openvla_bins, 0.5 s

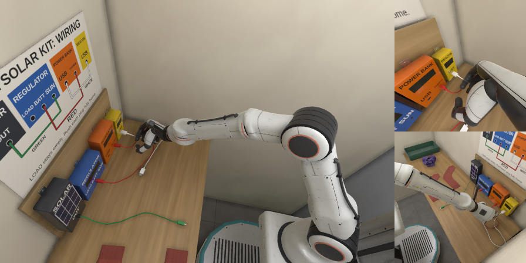R -274 59 922, -72 61 33, -22 -66 72, 14, tips 24 41 154, 24 92 157, 9 62 106, -14 57 94, -30 56 84. Camera 892, 16 -64 -75

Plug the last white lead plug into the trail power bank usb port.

144 144 133 143 46 72 27 128 128 128 128 128 128 128 128 128 128 128 128 128 128 128
